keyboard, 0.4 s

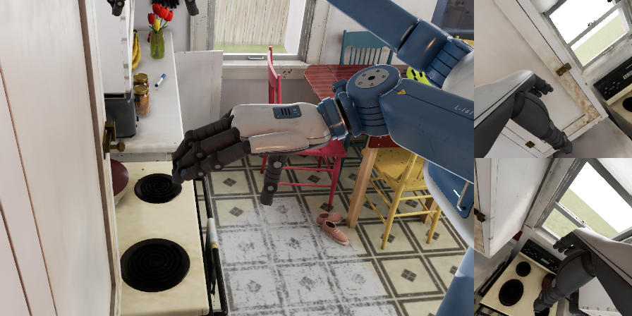R -152 365 1053, 0 100 0, -99 0 -15, 136, tips 21 -16 175, 30 148 177, 6 149 178, -18 150 173, -40 147 146. L 18 506 642, -42 91 -3, 91 42 5, 136, tips 21 16 175, 30 -145 178, 6 -149 178, -18 -150 173, -40 -147 146. Camera 2145, 4 58 81, 100 -7 0

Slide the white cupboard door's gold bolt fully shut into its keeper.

R> d3 r1 s1 L> d7 r2 s2
